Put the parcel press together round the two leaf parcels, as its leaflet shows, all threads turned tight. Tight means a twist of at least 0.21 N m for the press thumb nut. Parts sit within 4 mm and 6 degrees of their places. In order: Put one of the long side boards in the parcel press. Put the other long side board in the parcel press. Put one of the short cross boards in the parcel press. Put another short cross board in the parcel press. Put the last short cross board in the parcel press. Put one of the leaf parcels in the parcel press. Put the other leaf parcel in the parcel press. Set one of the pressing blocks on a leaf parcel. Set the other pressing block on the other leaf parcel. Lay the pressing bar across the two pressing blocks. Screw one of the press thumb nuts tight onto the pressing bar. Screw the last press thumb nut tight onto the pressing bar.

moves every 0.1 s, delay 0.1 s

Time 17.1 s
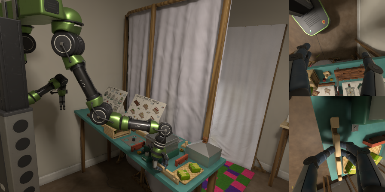C512 R537645457524595520572468561007t500489644i512512646m488512646e451571461 L342603582500600500458500591126t500575645i512426647m488426647e301578501

Ri500483493
Rm500483493
hold
R499496499
R499485499500500497500
R498471500500500493500
R494453503499498487500
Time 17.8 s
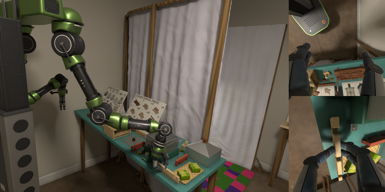C512 R537642457527594520571466561006t500489644i512512646m488512646e449572461 L342603582500600500458500591126t500575645i512426647m488426647e301578501

R487439507497494482500
R475433515495487482500
R464433523492480486500
R454444532489473490500
R447457538486467493500
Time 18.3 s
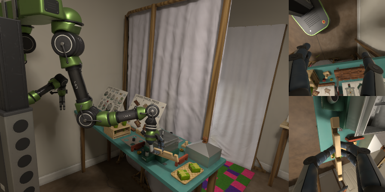C512 R528617464542589520550459576006t500489644i512512646m488512646e429578464 L342603582500600500458500591126t500575645i512426647m488426647e301578501

R441471542485464494500
R439481543485462495500
R438488544485461497500
R438491543485461499500
R439492543485461502500
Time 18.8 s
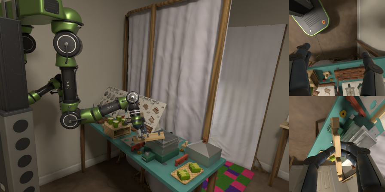C512 R504609482536591521502477597006t500489644i512512646m488512646e406580462 L342603582500600500458500591126t500575645i512426647m488426647e301578501

R440493543485460504500
R441494543485460504500
R441494543485460504500
R440494543485460504500
R440494544486459503500
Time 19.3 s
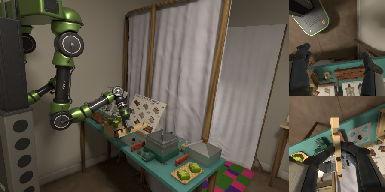C512 R481607500520597516450497587006t500489644i512512646m488512646e398579453 L342603582500600500458500591126t500575645i512426647m488426647e301578501

R440494544488459502500
R440494544489458502500
R440494544490458501500
R439494544492458501500
R439495544493458500500
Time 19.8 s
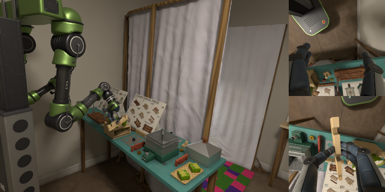C512 R457604519512599508411507545006t500489644i512512646m488512646e403579447 L342603582500600500458500591126t500575645i512426647m488426647e301578501

R439495544494458501500
R438495544494458501500
R438494545495458502500
R438494545495457502500
R439494545495457502500
